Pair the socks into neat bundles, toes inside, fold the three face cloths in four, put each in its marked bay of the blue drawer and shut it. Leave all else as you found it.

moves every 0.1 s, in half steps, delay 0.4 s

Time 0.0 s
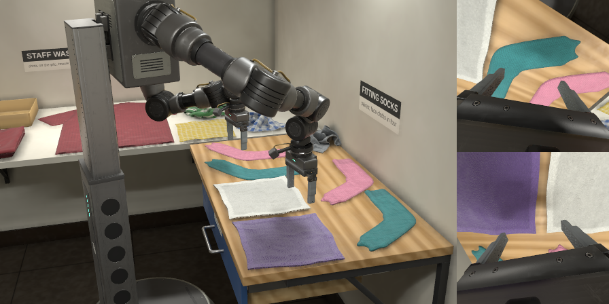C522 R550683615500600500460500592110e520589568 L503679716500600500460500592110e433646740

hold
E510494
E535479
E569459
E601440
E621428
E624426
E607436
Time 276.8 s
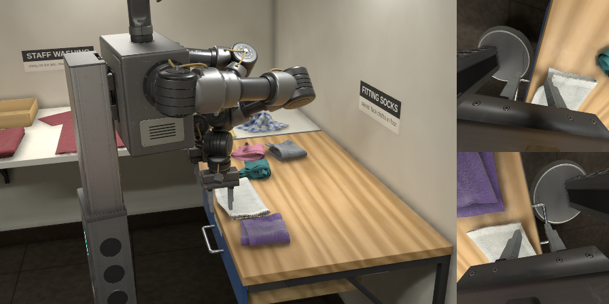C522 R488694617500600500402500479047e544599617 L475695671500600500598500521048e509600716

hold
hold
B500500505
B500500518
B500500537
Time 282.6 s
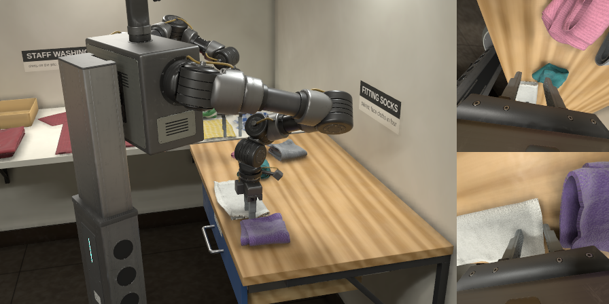C522 R511702622498599512522513403041e569613595 L499674723501593463600500501045e446581765

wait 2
R498506504502502501495
R499506506505502503490
R497506510507500504490
R500504509508500502490
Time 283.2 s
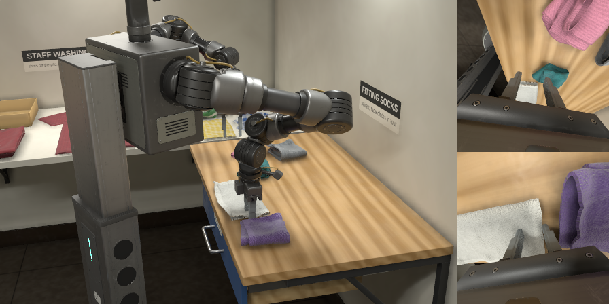C522 R511703621498599512523512403038e569613595 L499674723500593463600500501045e446581765

R499504511508500502500
R497502510508500502493 L500500500
R496502512508500502500
R497502510508500502493
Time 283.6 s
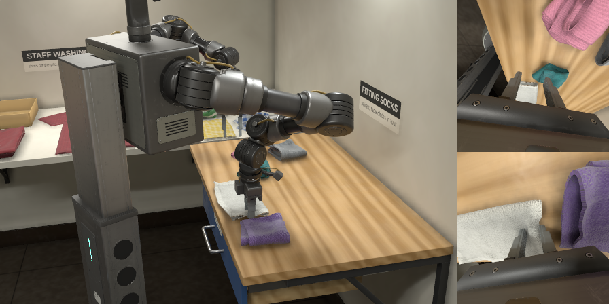C522 R511703623497599516522517404019e569614592 L499674723500593463600500501045e446581765

R498502508505500503493
R499500506505500503495
R498500504504500502495
R499500502503500499495
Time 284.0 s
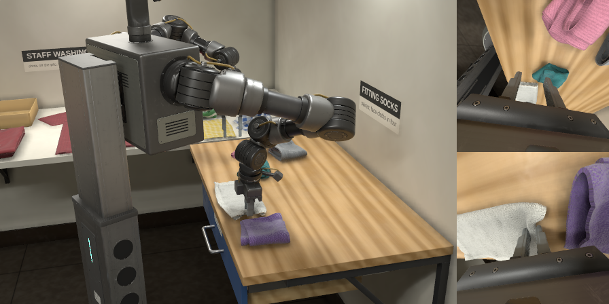C522 R510703625496598521522521405011e569616587 L499674723500593463600500501045e446581765

hold
R500502500500500500500
hold
hold
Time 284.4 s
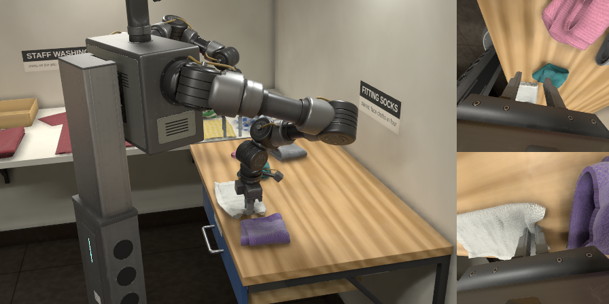C522 R510702625495597523522524405010e569617584 L499674723500593463600500501045e446581765

R499496502
R498488504497500501500
R496474507494500499500
R496464512492500498500
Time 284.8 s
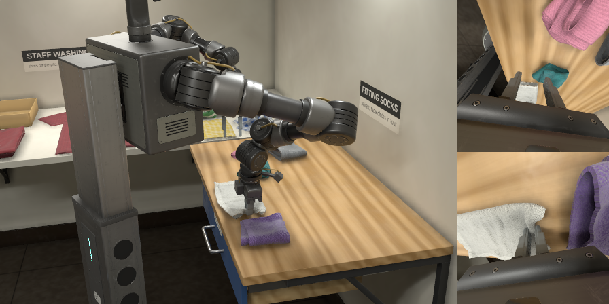C522 R510702625495597523522524405010e569617584 L499674723500593463600500501045e446581765

R496460516490500497500
R495460518489500499500
R495464522490500497500
R493468526490500497500
